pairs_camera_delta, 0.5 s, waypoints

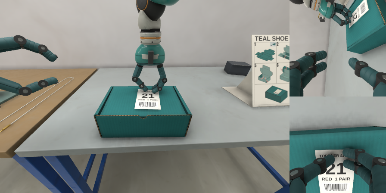R 17 -28 386, 0 84 54, 100 -1 0, 14, tips 0 -14 141, 12 17 142, -12 17 143. L -236 -68 266, 71 -7 70, -1 99 11, 39, tips 0 29 145, 12 -28 147, -12 -28 146. Base. Head 0 32. Camera 1060, 0 -85 -52

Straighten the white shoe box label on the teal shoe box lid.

R: position x=-5 y=+13 z=-20 rotation rx=-0.7 ry=+0.0 rz=+0.0 grip=+21 thumb thumb_x=+0 thumb_y=-12 thumb_z=+5 index index_x=+0 index_y=+9 index_z=+4 middle middle_x=+0 middle_y=+9 middle_z=+4 | L: position x=+0 y=+0 z=+2 rotation rx=-0.1 ry=+0.0 rz=+0.0 grip=-1 thumb thumb_x=+0 thumb_y=+0 thumb_z=+0 index index_x=+0 index_y=+0 index_z=+0 middle middle_x=+0 middle_y=+0 middle_z=+0
